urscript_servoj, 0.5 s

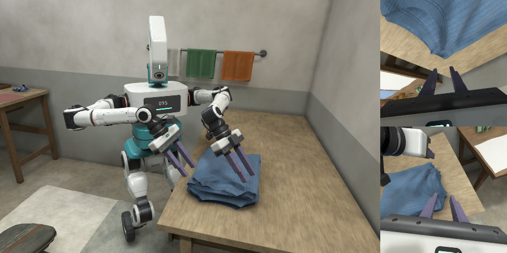R joints 98 38 -85 92 -87 61 -148, 598 -64 941, 41 47 -78, 46 -85 -27, 40. L joints 106 1 -107 48 -107 79 -114, 724 118 942, 57 33 -76, -35 93 14, 40. Torso joints 226. Base. Camera 1290 -410 1432, -83 42 -38, 44 90 3
servoj([1.7174, 0.6605, -1.4868, 1.5981, -1.5211, 1.0650, -2.5818]) # right
rq_move(175) # right
servoj([1.8565, 0.0228, -1.8595, 0.8355, -1.8665, 1.3818, -1.9896]) # left
rq_move(176) # left
set_torso([0.226])
set_base([0.000, 0.000, 0.0000])

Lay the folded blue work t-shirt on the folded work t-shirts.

servoj([1.7310, 0.6682, -1.4784, 1.6105, -1.5146, 1.0764, -2.5089]) # right
servoj([1.8767, 0.0457, -1.8367, 0.8657, -1.8430, 1.4068, -1.9585]) # left
set_base([0.000, 0.000, -0.0002])
